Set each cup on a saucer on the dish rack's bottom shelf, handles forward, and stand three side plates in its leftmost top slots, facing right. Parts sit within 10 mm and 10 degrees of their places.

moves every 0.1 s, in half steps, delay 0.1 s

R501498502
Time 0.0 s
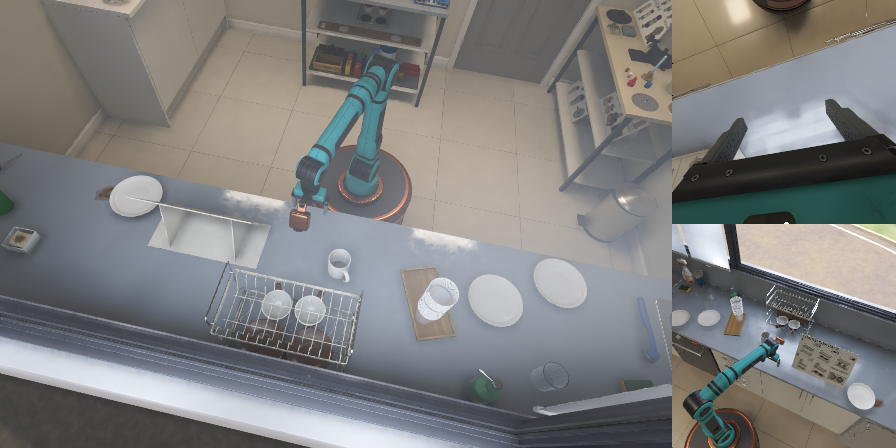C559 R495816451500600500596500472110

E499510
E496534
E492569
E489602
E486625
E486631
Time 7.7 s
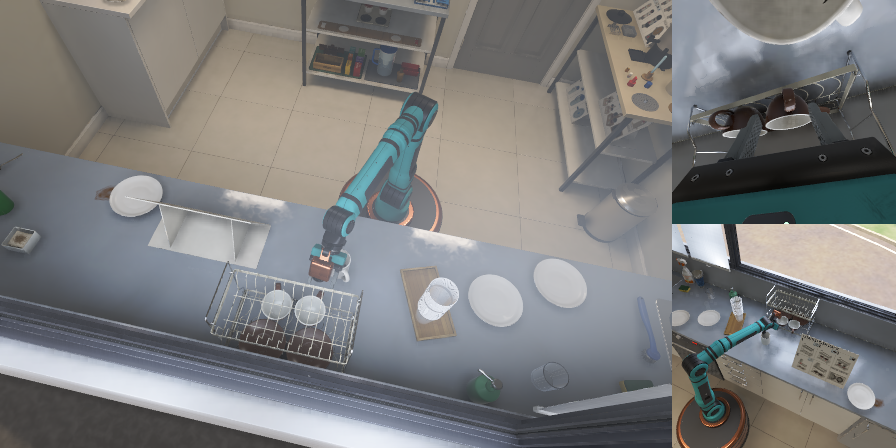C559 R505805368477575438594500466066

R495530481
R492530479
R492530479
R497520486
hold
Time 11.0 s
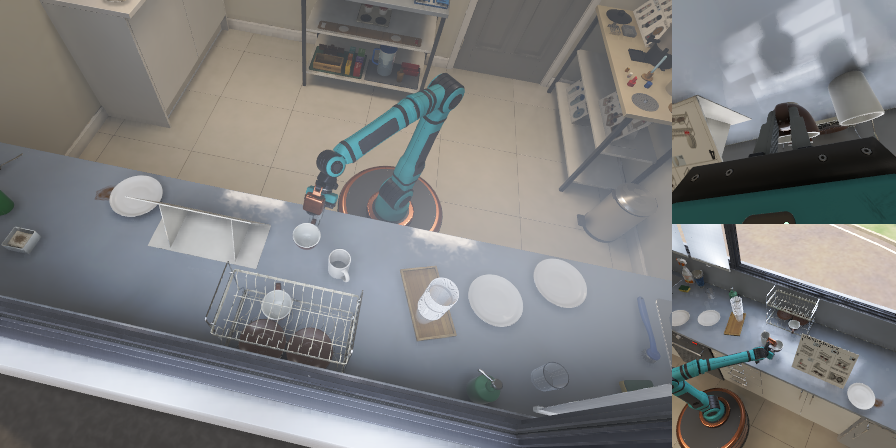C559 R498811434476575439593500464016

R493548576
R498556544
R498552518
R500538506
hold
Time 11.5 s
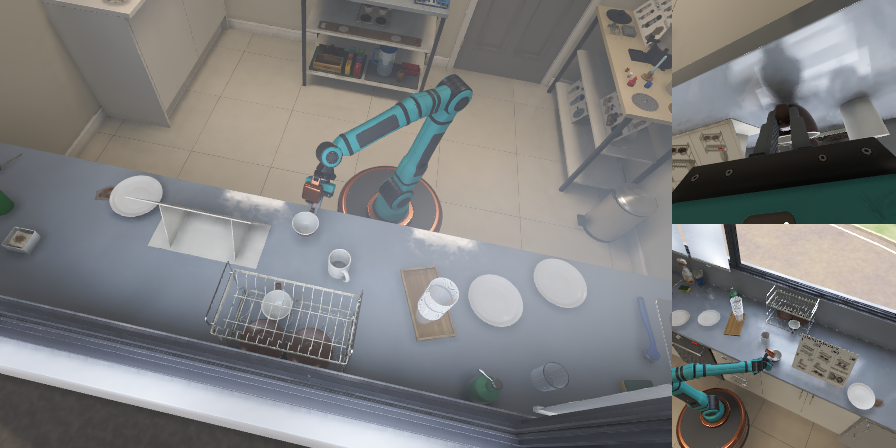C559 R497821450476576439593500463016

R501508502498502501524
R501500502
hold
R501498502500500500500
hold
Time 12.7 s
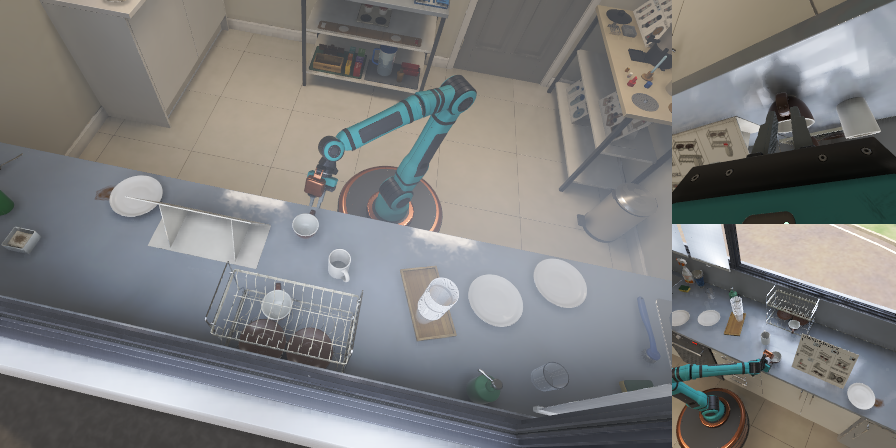C559 R499815455476575439593501464019

R505474401505456537500
R500488377504450541500
R498494369504448542500
R498496365503446542500
R500496365504446542500
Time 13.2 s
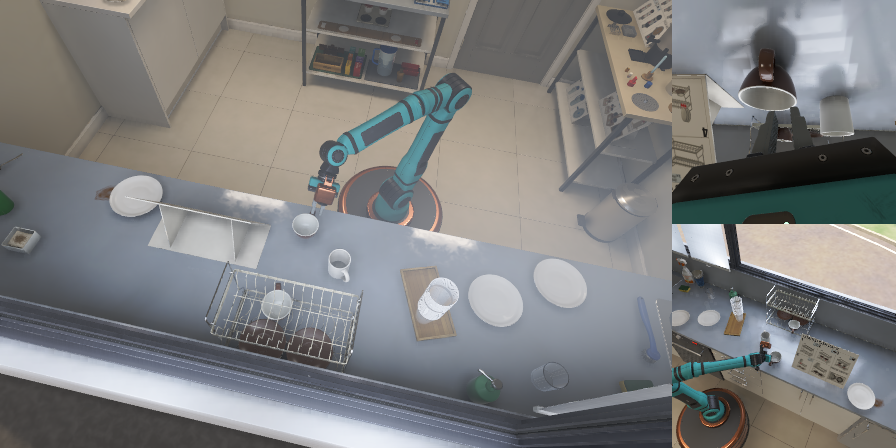C559 R501809438476572434597524491019

R500496364503446542500
R501496364503446542500
R501496365502446543500
R500496365502446544500
R501496366503448543500
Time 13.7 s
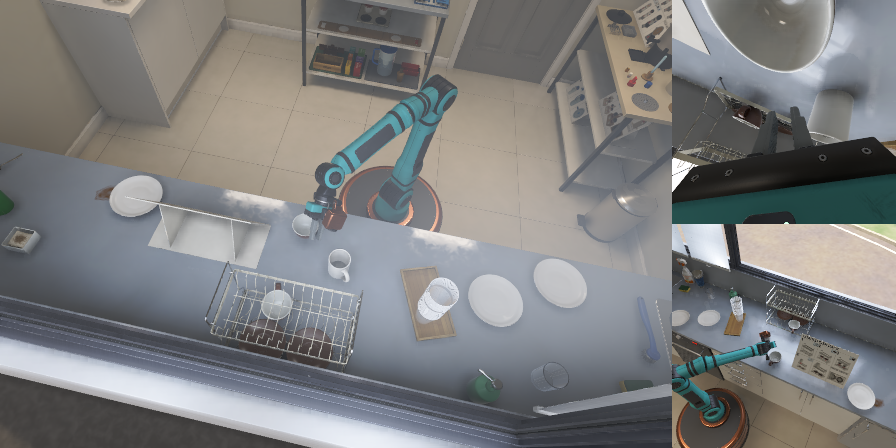C559 R500809411482568429582550527019

R501498366504448543500
R502498367504448543500
R502496366502446543500
R501496367503446542500
R501496368503446541500
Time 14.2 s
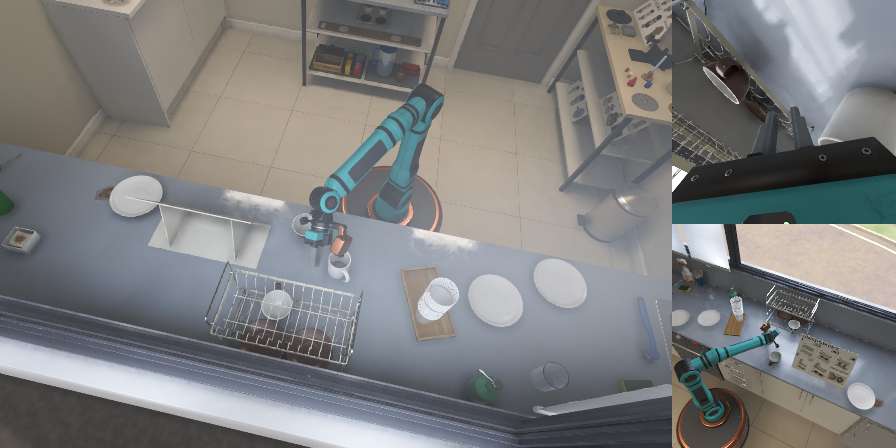C559 R500809384488566426549569553019

R501498371502448540500
R502498385502454538500
R503498407501464532500
R502496442501476520500
R504494471
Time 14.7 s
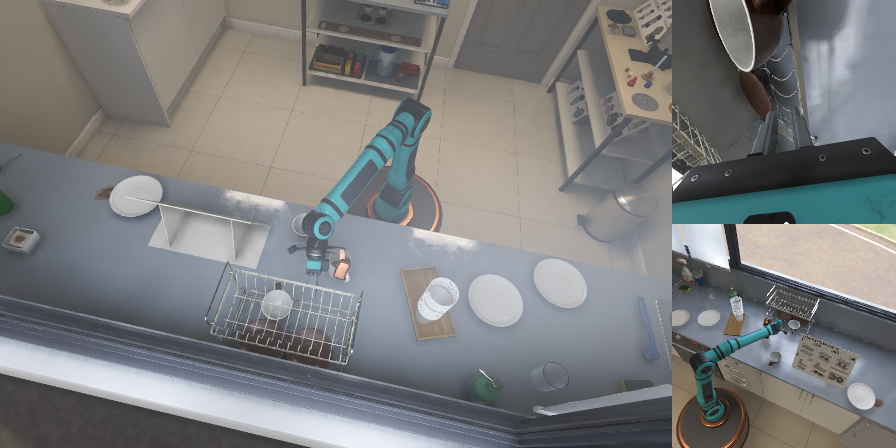C559 R500809360496566425509575565019

R501496492
hold
hold
R501508480
R499518458
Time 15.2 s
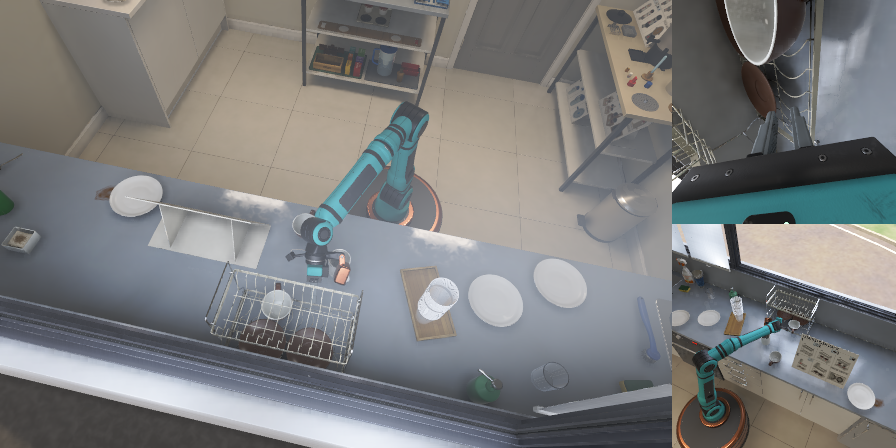C559 R500809356497566425502575566019

R498532432
R497540418
R499538422
R498532432
R498522446
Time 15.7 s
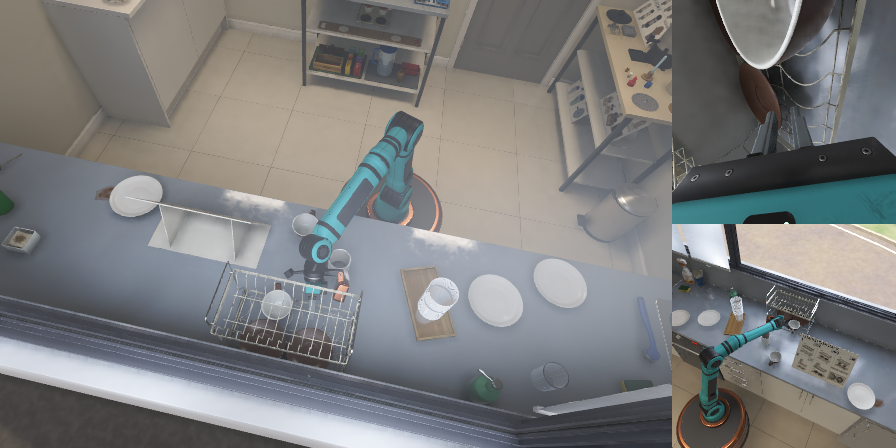C559 R499816342497566425502575566019

R500516456
R501514462
R501512466
R501508476
hold
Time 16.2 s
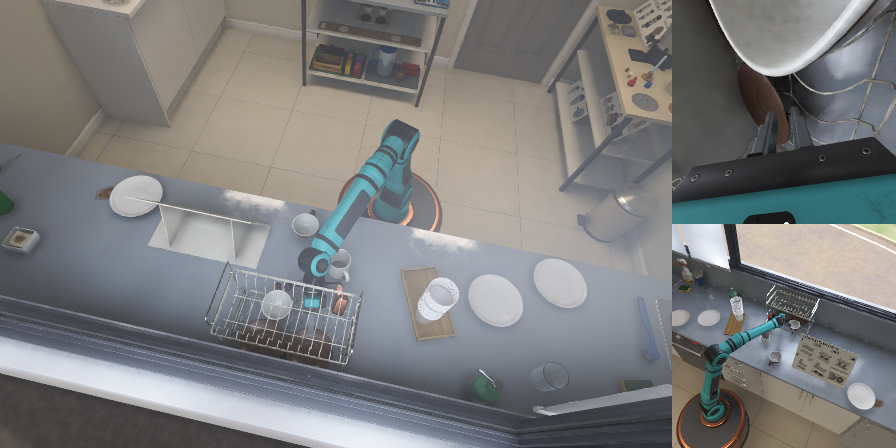C559 R498819333497566425502575566019

R502500496
hold
R502496500500500500481
hold
hold
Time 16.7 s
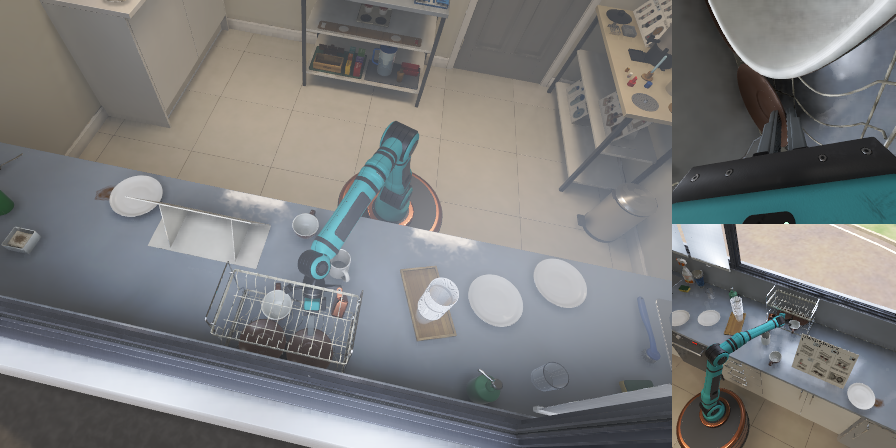C559 R498820332497566425502575566007

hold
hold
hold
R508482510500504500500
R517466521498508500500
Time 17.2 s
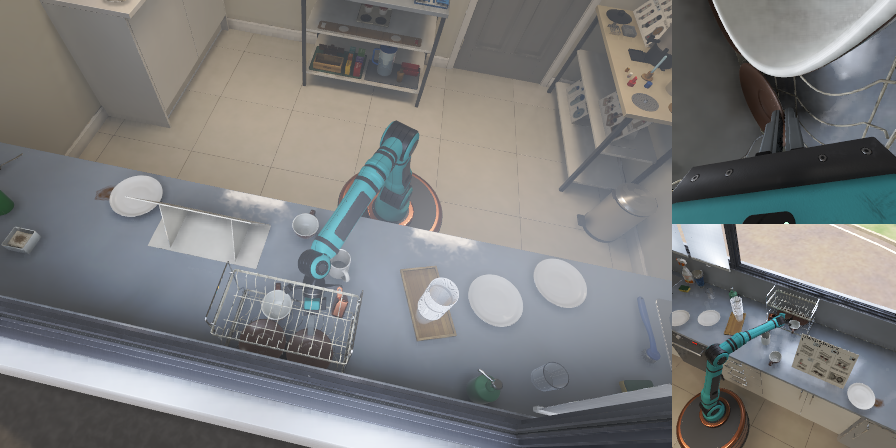C559 R498819332497565424502576565006

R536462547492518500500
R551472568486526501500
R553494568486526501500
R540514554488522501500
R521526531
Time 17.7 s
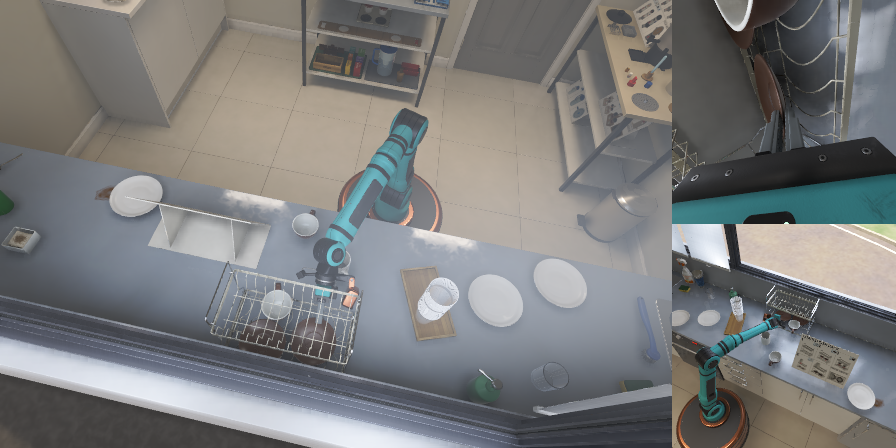C559 R505815340488559421509580559006

R511528514
hold
R503508503500500500512
hold
hold
